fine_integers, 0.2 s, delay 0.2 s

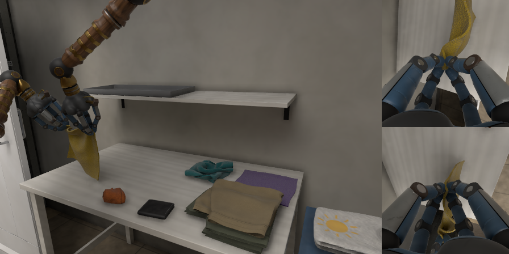R 513 171 266, 34 1 -94, -67 71 -23, 1, tips 0 -12 180, 14 1 181, 3 9 182, -13 -5 181. L 519 360 268, 43 -44 -79, -71 -71 1, 6, tips 0 11 179, 12 -2 179, 2 -14 181, -15 -2 177. Base. Camera -229 -728 545, 85 46 -25, 47 -88 -3
51330,17107,26634,-10755,25987,-1694,119,0,-1163,17986,1360,79,18056,253,916,18234,-1266,-503,18150,51898,35987,26753,25392,-10521,8722,568,0,1140,17900,1182,-157,17941,182,-1389,18055,-1517,-187,17746,0,0,0

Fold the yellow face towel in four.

51322,17101,26641,-10758,25982,-1695,0,0,656,16913,-1338,-34,16302,16,-2010,16426,1534,-30,16263,51827,35990,26662,25371,-10537,8830,31,0,-523,16919,-1289,-46,16337,-30,1338,16324,478,0,16522,22,-2,1
